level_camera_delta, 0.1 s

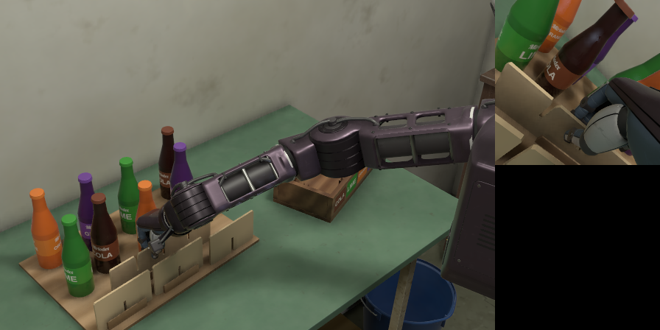R -166 849 916, -6 100 6, -71 -8 70, 0, tips 13 35 104, 20 44 105, 6 44 105, -8 32 50, -18 33 47. Base. Camera 915, 1 58 82, 100 -1 0

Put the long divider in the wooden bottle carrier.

R500494500500500500500t506538473i495479488m497480486r500500500l501500501 B500500500
